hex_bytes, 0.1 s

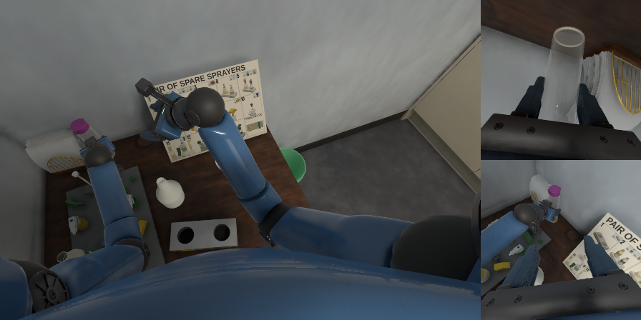R -227 476 366, -72 62 32, 22 -24 95, 70. L -541 740 468, -53 58 63, -77 0 -64, 51. Base. Camera 830, 0 88 47, 100 0 0

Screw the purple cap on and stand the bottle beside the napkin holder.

8008008008008008004038008008008008008003CB800800800
